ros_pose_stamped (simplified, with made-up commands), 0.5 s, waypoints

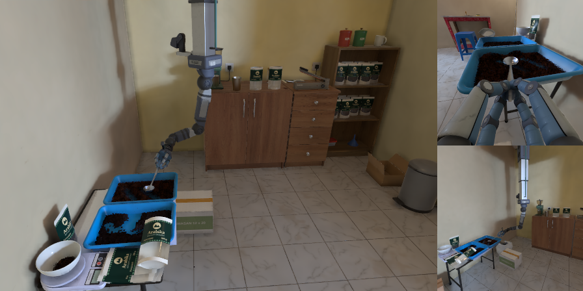R -32 490 78, -49 85 -21, 69 23 -69, 1, tips 0 -9 146, 8 -1 146, 0 8 146, -8 0 147. Base. Camera -1218 1440 912, 55 -72 -42, -80 -61 0
pose: {position: {x: -0.0323, y: 0.4901, z: 0.0775}, orientation: {x: -0.616, y: -0.474, z: -0.082, w: 0.624}}
gripper: {position: 0.0006}
thumb: {thumb_x: 0.0000, thumb_y: -0.0087, thumb_z: 0.1461}
index: {index_x: 0.0081, index_y: -0.0011, index_z: 0.1465}
middle: {middle_x: -0.0003, middle_y: 0.0079, middle_z: 0.1458}
ring: {ring_x: -0.0077, ring_y: -0.0001, ring_z: 0.1471}
base: {forward: 0.0000, left: 0.0000, turn_left: 0.000}

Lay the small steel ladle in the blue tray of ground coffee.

pose: {position: {x: -0.0326, y: 0.4901, z: 0.0689}, orientation: {x: -0.619, y: -0.474, z: -0.080, w: 0.621}}
gripper: {position: 0.0000}
thumb: {thumb_x: -0.0040, thumb_y: 0.0173, thumb_z: 0.1272}
index: {index_x: -0.0230, index_y: 0.0020, index_z: 0.1234}
middle: {middle_x: 0.0047, middle_y: -0.0201, middle_z: 0.1248}
ring: {ring_x: 0.0284, ring_y: -0.0110, ring_z: 0.1170}
base: {forward: 0.0000, left: 0.0001, turn_left: 0.000}
